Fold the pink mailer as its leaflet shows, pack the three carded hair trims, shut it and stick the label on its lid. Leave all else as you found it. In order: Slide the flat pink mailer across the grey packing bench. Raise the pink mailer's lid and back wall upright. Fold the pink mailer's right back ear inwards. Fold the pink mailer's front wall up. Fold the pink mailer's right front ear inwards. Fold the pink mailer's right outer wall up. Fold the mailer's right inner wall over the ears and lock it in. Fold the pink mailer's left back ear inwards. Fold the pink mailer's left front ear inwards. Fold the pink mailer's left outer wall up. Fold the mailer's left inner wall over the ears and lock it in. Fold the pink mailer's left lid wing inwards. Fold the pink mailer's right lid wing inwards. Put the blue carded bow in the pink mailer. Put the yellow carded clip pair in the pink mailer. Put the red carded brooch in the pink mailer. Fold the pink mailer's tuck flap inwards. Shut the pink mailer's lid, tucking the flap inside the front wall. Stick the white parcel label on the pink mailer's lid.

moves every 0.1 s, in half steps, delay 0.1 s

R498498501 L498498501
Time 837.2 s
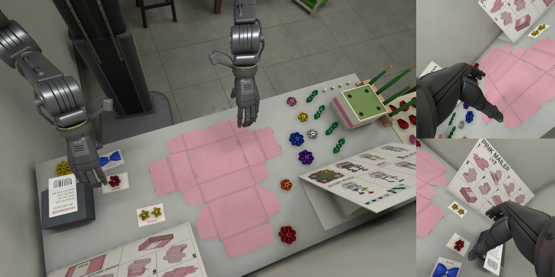C568 R438649292500600500521500402081t513490603i518589604m503590605r489590602l476588586e378625364 L528651335500600500478500598081t513510603i518411604m503410605r489410602l476412586e522594432

B499503501
B496510502
B492519505
B488529507
B485539510
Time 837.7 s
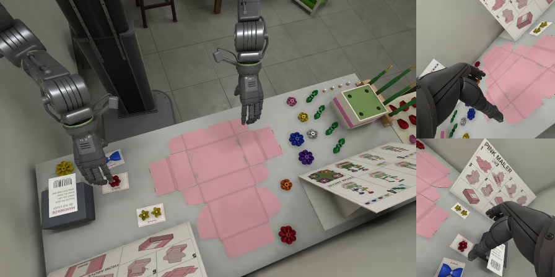C568 R442649294501600501522500403081t513490603i518589604m503590605r489590602l476588586e382625366 L532650339500600501477500597081t513510603i518411604m503410605r489410602l476412586e525594435

R504498507 B481547512
B479552513
B477556514
L497498502 B476559515
B475560515
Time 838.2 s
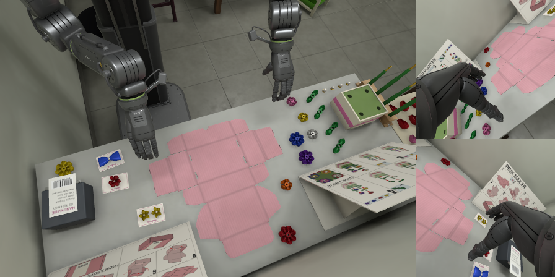C568 R474649315500600500527500404081t513490603i518589604m503590605r489590602l476588586e411625383 L562651363500600500473500596081t513510603i518411604m503410605r489410602l476412586e550594459

B476559515
B477556514
B479552513
B482545511
B485538510
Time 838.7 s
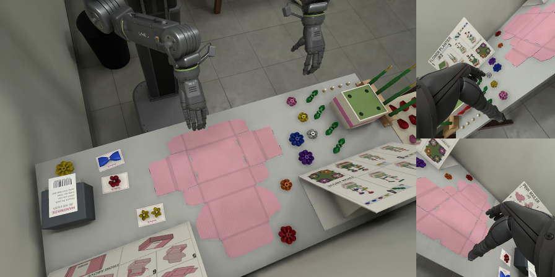C568 R501648334500600500531500405081t513490603i518589604m503590605r489590602l476588586e432625398 L586651386500600500468500595081t513510603i518411604m503410605r489410602l476412586e568594479

B489529508
B492520505
B496509502
hold
hold
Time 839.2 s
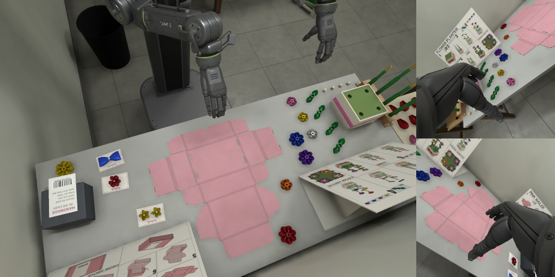C568 R512648343500600500533500406081t513490603i518589604m503590605r489590602l476588586e444625407 L596651397499600500467500594081t513510603i518411604m503410605r489410602l476412586e578594491

hold
hold
hold
hold
hold
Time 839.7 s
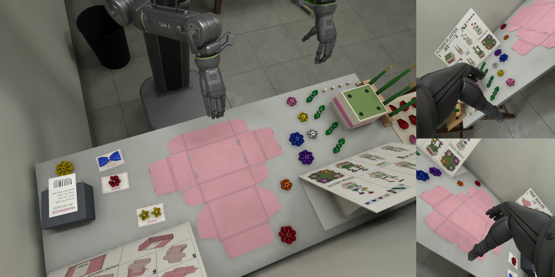C568 R512649342500600500533500406081t513490603i518589604m503590605r489590602l476588586e444625406 L596651396500600500467500594081t513510603i518411604m503410605r489410602l476412586e578594491

hold
hold
Rt509506502i500504498m500502500
Rt536527499i501513494m500509498r500505498l500501499
R499498503t550553486i503526484m500519495r499512496l497505497
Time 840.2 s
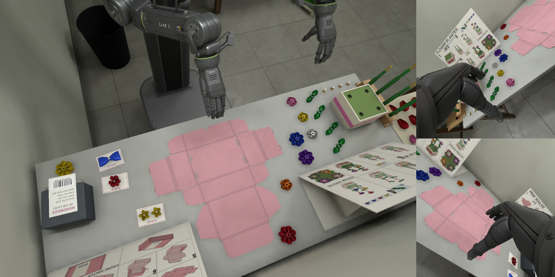C568 R511649342500600500533500406081t524496605i518592603m503592605r489591602l476588586e444625406 L596651396500600500467500594081t513510603i518411604m503410605r489410602l476412586e578594491

Rt540573469i504527481m500529488r497523488l493511491
Rt504575459i504520483m500527486r496525483l492512489
Rt487551470i503511488m500516490l493511489
Ri501504495m500509492r498510491
Rt490510494m501506494r499505495l497505494
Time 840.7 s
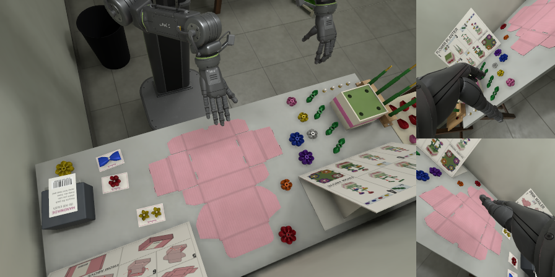C568 R512648342500600500533500406027t555581566i522618584m503624591r486618585l469599577e444625407 L596651396500600500467500594081t513510603i518411604m503410605r489410602l476412586e578594491

Rt494504498i500502497
R497498495497502499500
R496492479489504497500
R495484449474508492500m500500499e489498478
R495470414457512486500e480498463
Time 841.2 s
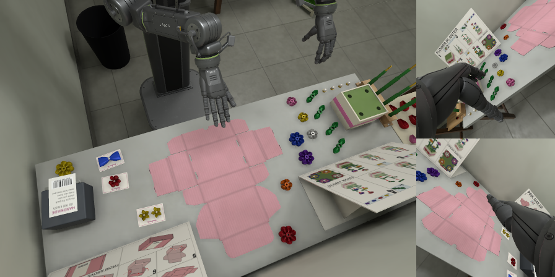C568 R512648340501600497532497405024t547587562i522618585m504629586r485622582l467601574e444625406 L596651396500600500467500594081t513510603i518411604m503410605r489410602l476412586e578594491

R495452384441512480500m499500500e471494448
R496428362426508475500l500502497e463490436
R501404355413498469500m500500501e454484425
R508384359407482465500e446478416
R517374377406460468500e440470408
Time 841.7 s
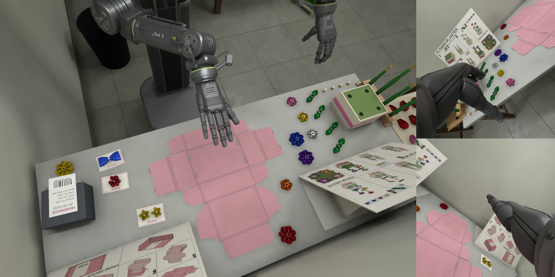C568 R512635313515586452523450417024t547587562i522618584m503629585r485622582l467601574e438623395 L596651396500600500467500594081t513510603i518411604m503410605r489410602l476412586e578594491

R524382404413440476500m500501498e435460404
R525406433427422491500e430450404
R515448458448410511500e427440406
R491494473471408534500m500501498e425432412
R452540475497416553500m500501499e426426421
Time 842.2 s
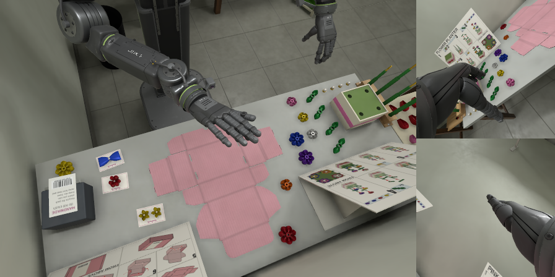C568 R518614295552550431543415471024t547587562i522618584m504628587r485622582l467601574e425615376 L596651396500600500467500594081t513510603i518411604m503410605r489410602l476412586e578594491

R410574471519432570500e428424431
R367592462535452581500m500502497e432426443
R330594456543474586500m500502497e437426450
R309580452546496584500e442430458
R308558457544512576500m500501498e450436467
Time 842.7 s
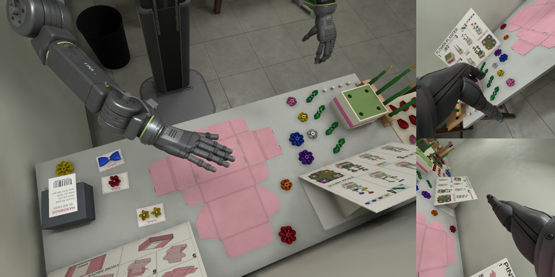C568 R496631288541584463587452487023t547587562i522618584m504628587r485622582l467601574e410600362 L596651396500600500467500594081t513510603i518411604m503410605r489410602l476412586e578594491

R325538466539520565500e460448477
R356522475531520551500e474460483
R399510484521516534500
R445502494510510520500
R476500498
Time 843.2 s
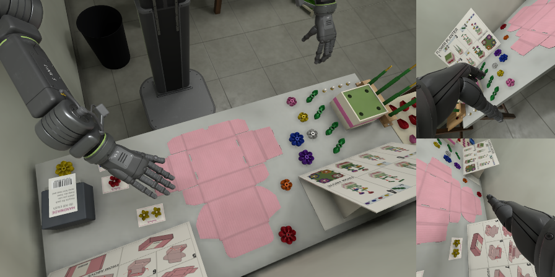C568 R463638283500599484595495469023t547587562i522618584m504627588r485622582l467602574e401589357 L596651396500600500467500594081t513510603i518411604m503410605r489410602l476412586e578594491

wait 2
R499498503500500500500
hold
Lt501500500i500499500
Lt515490502i502492496m500495499r500499500
Lt538466498i506479488m500482496r498491497l498498499
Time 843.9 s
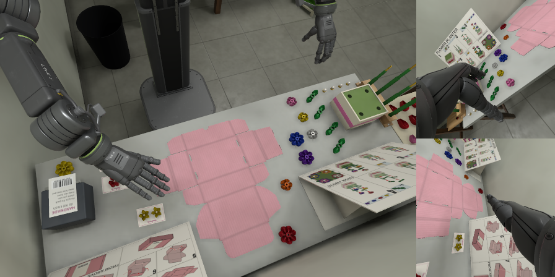C568 R462638283498599484595497468023t547587562i522618584m504627588r485622582l467602574e400589357 L596651396500600500467500594081t513510603i518411604m503410605r489410602l476412586e578594491

Lt547438483i509472481m501470488r496482492l493493495
Lt532430470i509474479m501468483r493475484l487488489
Lt511446472m501477483r493478483l487488488
Lm501487488r495485486l489490488
Lt498487490i501496495m501493492r498491491l493494491
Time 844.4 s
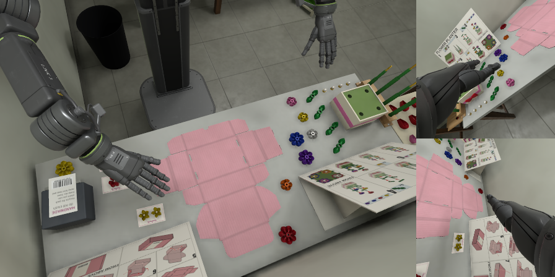C568 R462638283498599484595497468023t547587562i522618584m504627588r485622582l467602574e400589357 L596651396500600500467500594044t561433577i528380581m504372586r482381584l462400574e578594491

Lt498494495r499495494l496496494
Lt498497499
Lt498499500
L496502498
L492510486499496503500
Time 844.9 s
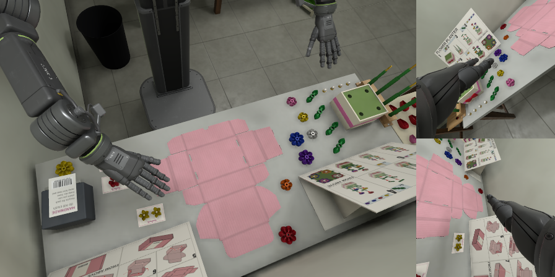C568 R462638283498599484595496468023t547587562i522618584m504627588r485622582l467602574e400589357 L596651396500600500467500594041t558426573i529377578m505368582r481376578l459396569e578594491

L486520469500494507500
L475528447497492511500
L463532424498492513500e494552429
L449532400497492514500e493558408
L437526377498494513500e496556385
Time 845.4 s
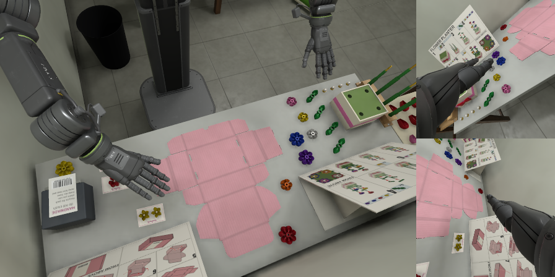C568 R462638283498599484595497468023t547587562i522618584m504627588r485622582l467602574e400589357 L590657384493600499462498592042t557427573i529377578m505368582r481376578l458396568e576602480

L426516358497498511500e494550366
L417500344497502507500e494536352
L414482339496506500500e494520344
L419464343496508493500e494504344
L426452355495510489500e495490353
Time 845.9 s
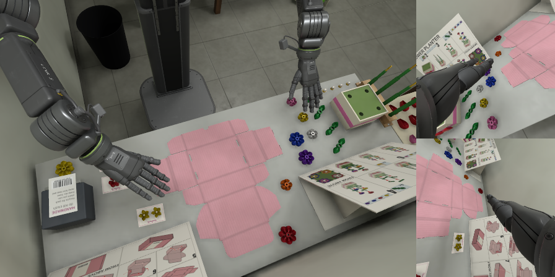C568 R462638282498599484595497468023t547587562i522618584m504627588r485622582l467602574e400589357 L576658356488599499462497593042t557427573i529377578m505368582r481376578l458396568e576609457

R499498503 L437444372495508484500e495478368
L450446395495508484500e495472388
L464452421496506486500e496472416
L479466450497504490500e496478444
L490480476e498488471
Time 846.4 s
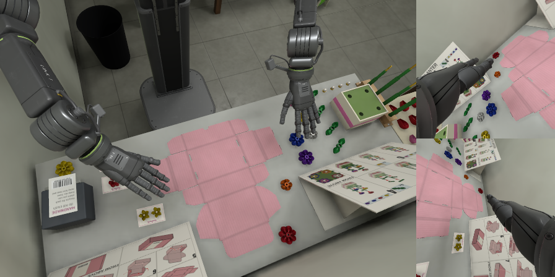C568 R462638282498599484595496468023t547587562i522618584m504627588r485622582l467602574e400589357 L564648332498600497468502595042t557427573i529377578m505368582r481376578l458396568e575606431

hold
L498496501
hold
hold
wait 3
L500498504
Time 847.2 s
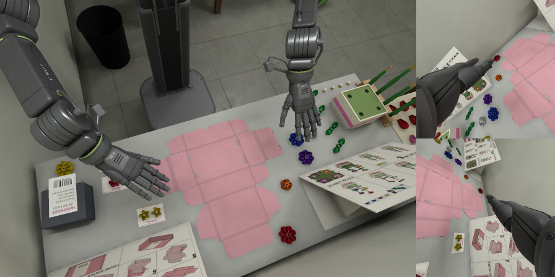C568 R462638282498599484595496468023t547587562i522618584m504627588r485622582l467602574e400589357 L564646330499600496468503595042t557427573i529377578m505368582r481376578l458396568e575604427

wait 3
R499500503 L499500503
R499508503e506508499 L499508503e499508498
R499520503e506520499 L499520503e499520498
R499534503e505536497 L499534503e499536498
R499546503e506548499 L499546503e498548497
R501558502e508556498 L499558503e496556498
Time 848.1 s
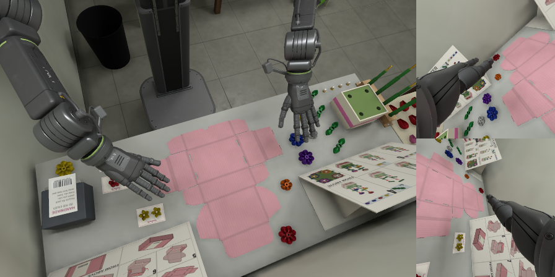C568 R462641283498599484595496468023t547587562i522618584m504627588r485622582l467602574e400592357 L564649330499600496468503595042t557427573i529377578m505368582r481376578l458396568e575607428

R501564502e509558499 L499564503e496558498
R499560503e508558498 L499562503e496558498
R499556503e506556499 L499556503e498556497
R499552503e503554498 L499552503e498554497
R499552503e505554497 L499552503e498554497
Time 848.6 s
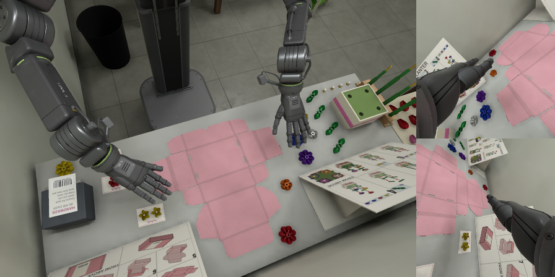C568 R462655282498599484595496468023t547587562i522618584m504627588r485622582l467602574e401606357 L564663330499600496468503595042t557427573i529377578m505368582r481376578l458396568e574621428

R499550503e503552498 L501550502e498552497
R499550503e506552499 L501552502e498552497
R500548504e505552497 L499550503e499550498
R500548504e505552497 L499550503e499550498
R501548502e505552497 L499550503e501550497
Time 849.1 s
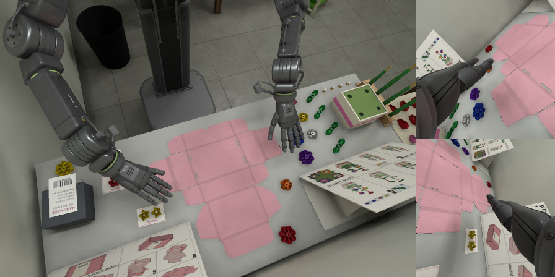C568 R462666282498599484595496468023t547587562i522618584m504627588r485622582l467602574e401617357 L564674330499600496468503595042t557427573i529377578m505368582r481376578l458396568e574632428

R499552503e505552497 L499552503e498552497
R501550502e505552497 L499550503e498552497
R499550503e503552498 L501550502e498552497
R499548503e503552498 L501548502e501552497
R499546503e503552498 L501546502e501552497
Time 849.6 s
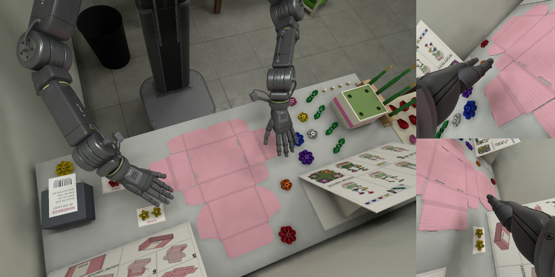C568 R462676282498599484595496468023t547587562i522618584m504627588r485622582l467602574e401625357 L564684330499600496468503595042t557427573i529377578m505368582r481376578l458396568e574640428

R499540503e502550496 L498540501e502550496
R501528502e502538496 L498528501e502540496
hold
R499504503 L499504503
hold
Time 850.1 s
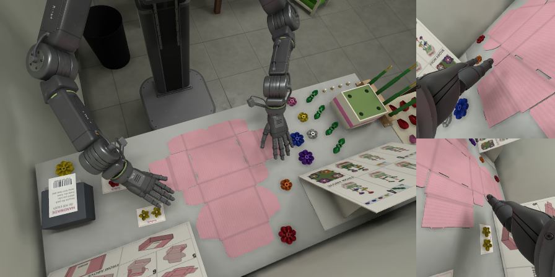C568 R462684282498599484595496468023t547587562i522618584m504627588r485622582l467602574e400634357 L564691330499600496468503595042t557427573i529377578m505368582r481376578l458396568e575650428

hold
hold
hold
R500520500 L500514500499500498500
R500542500 L500526500
R499560503 L500538500
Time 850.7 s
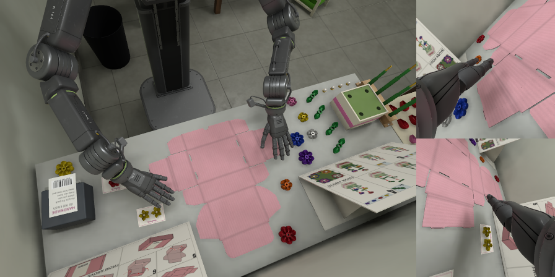C568 R462685282498599484595496468023t547587562i522618584m504627588r485622582l467602574e401635357 L564693330500600496468504595042t557427573i529377578m505368582r481376578l458396568e574650428

R499564503 L500540500
R499566503 L500542500
R501562502500500500500 L500540500
R499550503 L500534500
R499534503 L498526501
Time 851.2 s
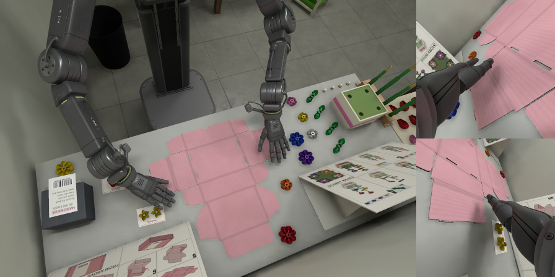C568 R462699282498599484595496468023t547587562i522618584m504627588r485622582l467602574e406640358 L564701330500600496468504595042t557427573i529377578m505368582r481376578l458396568e571652428

R499522503 L499520503
R501516502 L499516503
Rm500501499
Rm500501498
Ri501502497m500501498 Lm500501502
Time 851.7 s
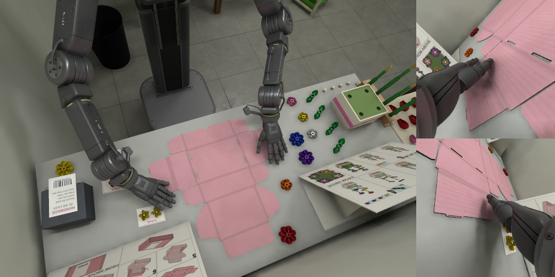C568 R462703282499599484595496468024t547587562i522619584m503628587r485622582l467602574e408641358 L564705329500600495468504595042t558426572i529377578m505367580r481376578l458396568e570653428

Rm501501498 Lt500500501
Ri501502497 Lm499502503
Ri501502497m501501497
R499504503i501502496m501501497 L499504503
R497504507i501502496m501501497 L499504505m499502503
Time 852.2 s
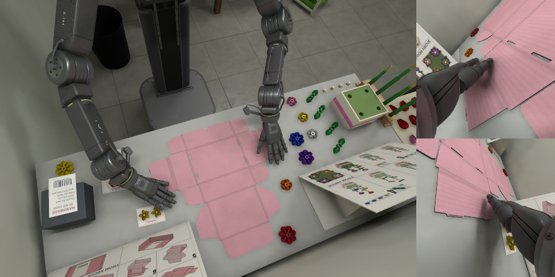C568 R462703282499599484595495468024t547587562i522620583m503628587r485622582l467602573e408641359 L564705329500600495468505595041t557426572i529377578m505367581r481376578l458396568e570653428

R492504521i501502496m501501497 L492506521
R484504547i501501496m501500497 L486506546m500503504
R477502570i501501496m502500497 L479504569
R473500582 L473504582t500502502m500504505
R472498585i501500498m502500499l500500499 L470504586
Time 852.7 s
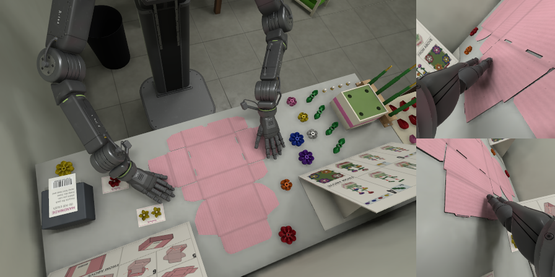C568 R459704289499599484595496468026t547587562i522621579m503630582r485622582l467602573e401642362 L561705336500600494468505595040t557424572i529377577m505367580r481376578l458396568e572655433

R472500585i501500501m501500500l499501498 L470504586503500501500t500502502i500501501m500504505e518502564
R473500582m500500501l499500499 L472504585t501503502m500504505
R473500582i500499502m499501500l500500499 L472506585m500504505r500500501
R473500582i500499502m499499502 L472506585t502503502m500504505
R472500585i500499502m499498504l500500499 L472506585t502503502i500501502
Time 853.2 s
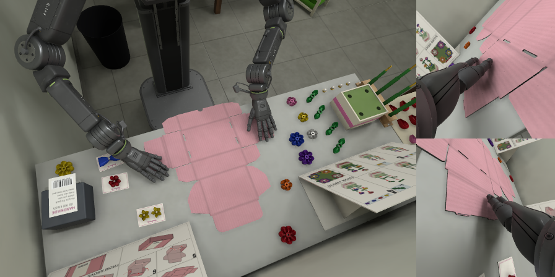C568 R454704306498599483595496468027t547587562i522622578m504631582r485622582l467600575e385641371 L556705353500600494468506594041t557426572i529377577m505368581r480375577l458396568e575655447

R475500571i501498503m500499502l499503497 L475506574
R483500550i501498503m500499502 L481506554t502503502m500504505
R492500529i501498503m501498503 L491506531r500502502
Ri501498503l500500499 Lt502503502
Ri501497504m501497504l500500499 Li500502502r500502502
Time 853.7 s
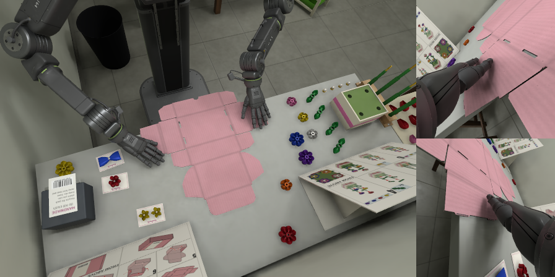C568 R450704318499599484595496468026t547587562i522622580m503630584r485622582l467602573e376638378 L552705365500600494468506595041t557426572i529377578m505368581r481375578l458396568e576655458

L499506505m500504506r500502503
Ri501497504m501498503l500502497
Lt502503502
Rm502499501 L499506505
R499502505i501495505m502497503 L497506511m499505506
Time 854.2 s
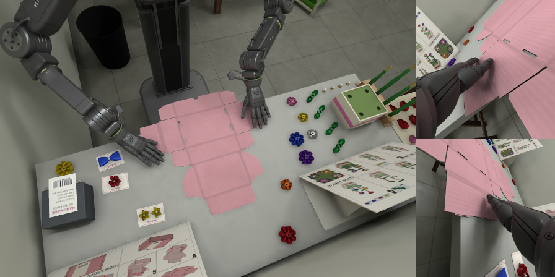C568 R450704318499599484595496468026t547587562i522621581m503630585r485622582l467601574e375638378 L551705365500600494468506595041t558426573i529377578m505368581r481375578l458396568e576655458

R498502508i502495506 L496506516t502503502
Ri502495505m502497503 L494506520
Ri502497503m502499501 L494506520r500502503
Ri502496503 L496506516
R498502501i502498502m502499500
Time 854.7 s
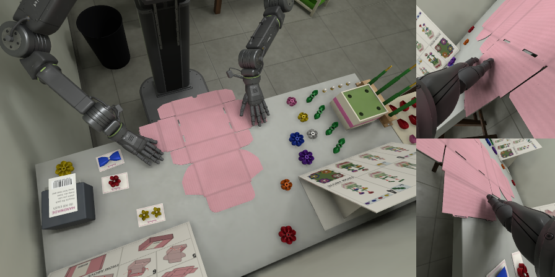C568 R449703319500599484595495468024t547587562i522619583m503628587r485622582l467601574e375638379 L551705367501600494468506595042t559427573i529378578m505368582r481375578l458396568e576654460

R500490500i502499500m502499500 Li500501501r500503503
R502476492i501500500m502499499 Lt500502502m500505506
R516458465501498497500i501500499m502499499 L499494503
R532450436503494489500i499502498m500502497 L496480498i499501502
R542462423504488476500 L478466478501504502500i499501502
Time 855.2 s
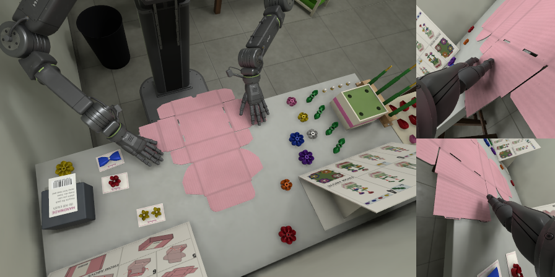C568 R450699316500599484595495468022t547587562i524618583m505625590r485622582l467602574e375637378 L550704368501600494468506595042t559428574i529378579m505369583r481377579l458396568e577654460

R544484426505484466500m499503496l500499500 L451458462498510501500t499498499i500499500m500503503r500500501e488510453
R542502435503482458500m499503496 L429470464492520502500m500498497r500498498e484514458
R538510439504480456500l499502497 L414486477488530503500t499498498m500496495
R537514442503480454500 L411502493483536506500i500500499m500496495
R538512447502480457500 L411508500481540507500m500497497
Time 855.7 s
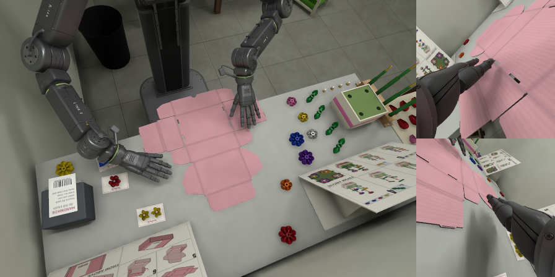C568 R460697301526596490594472479023t547587562i523620582m504626589r485622582l467600575e388643371 L538699362498600490480509597040t558427573i529378580m505370584r481378581l458396568e575656454

R530508465502486468500 L412510502481540507500r500498497
R517504482 L412510502483540506500
L412512502483538506500
L413514504483538506500
R499498503 L427524502484532505500
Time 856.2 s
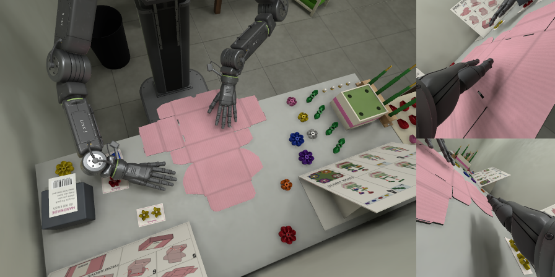C568 R465699295543590494589456486023t547587562i523620582m504626589r485622582l467601574e403647365 L518701361489597478509523597041t558427573i528379581m505368582r481378581l458396568e570659454

L444530501489526505500
L469528503
hold
L497504502498502501500
hold
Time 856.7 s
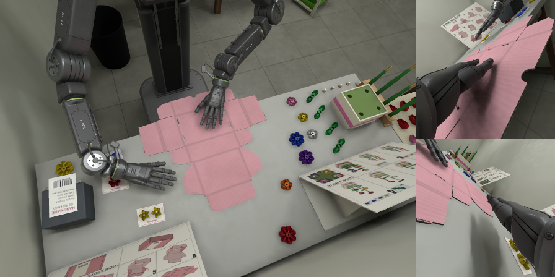C568 R465699295543590494589457486023t547587562i523620582m504626589r485622582l467601574e403647365 L511706361485596475520528594041t558427573i528379581m505368582r481378581l458396568e568661453

hold
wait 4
R500496504 L500500500
hold
hold
L501498502
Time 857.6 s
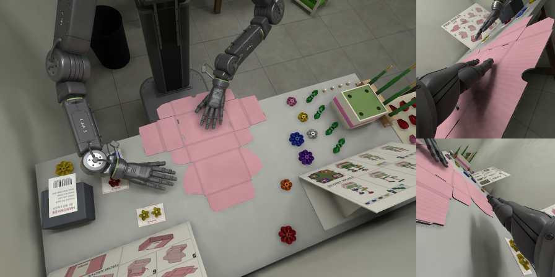C568 R465698296543590494589457486023t547587562i523620582m504626589r485622582l467601574e403647365 L511706361485596475520528594041t558427573i528379581m505368582r481378581l458396568e568661453

hold
hold
R498498504 L499508503
R496498505 L498516504
L496524505
L496524505497500499500
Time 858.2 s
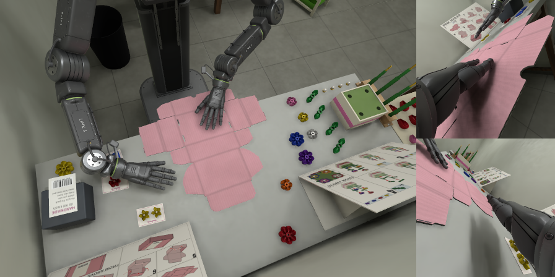C568 R465698296543590494589457486023t547587562i523620582m504626589r485622582l467601574e402647366 L511707361485596475520528594041t558427573i528379581m505368582r481378581l458396568e568661453

L498522501485500495500t499500501r500497496
L500520496472498489500t499501502r500497496
R500500500 L501518490463498485500t500502503
L502516487458498481500t501503504r500500499
L503514486455500480500i501497496r500501501
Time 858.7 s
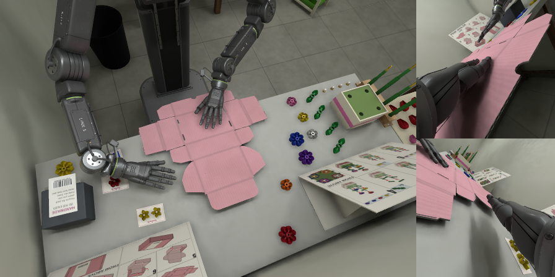C568 R465698296543590494589457486023t547587562i523620582m504626589r485622582l467601574e402647366 L511710359489589456522546586037t557423569i528379581m505368581r481374576l458396568e559666461

L503512486455498480500t500504505r500501502
L503510486455498480500t501505506
R505500501499500498500 L505512490460498480500t501506506i500500499m500501501r500501502
R540500504499498498500 L504514495475498485500t500506506i500501501l500501501
R581502507498494497500 Lt500505506
